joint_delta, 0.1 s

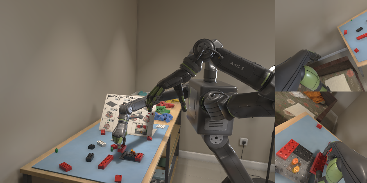R joints 67 36 -82 93 86 -52 -25, 473 -53 867, -1 -1 -100, 24 97 -1, 30, tips 15 16 108, 16 78 108, 7 45 64, -10 42 58, -22 41 52. L joints 59 118 -19 123 115 -81 20, 276 404 1228, 0 0 -100, -100 0 0, 96, tips 15 12 123, 21 -106 124, 4 -106 125, -13 -107 122, -28 -104 102. Torso joints 439. Base. Camera 359 1125 1410, 3 -98 -18, -100 -3 3

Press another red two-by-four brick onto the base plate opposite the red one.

R493497498499498504495485t500504499i501496499m500500500r500500500l501499501 L500500500501500500500500 B500500500
